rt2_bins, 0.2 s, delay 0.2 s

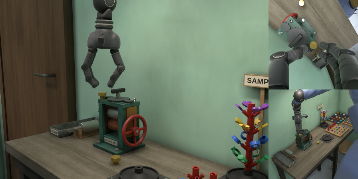R 666 46 1046, -4 4 -100, -81 59 5, 30, tips 0 -27 176, 15 26 178, -15 26 178. Camera 223 -845 1172, 53 83 -15, 84 -54 -1

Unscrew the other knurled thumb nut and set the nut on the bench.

0 129 128 113 129 130 130 204 128 128 128 128 128 128 128 128 128
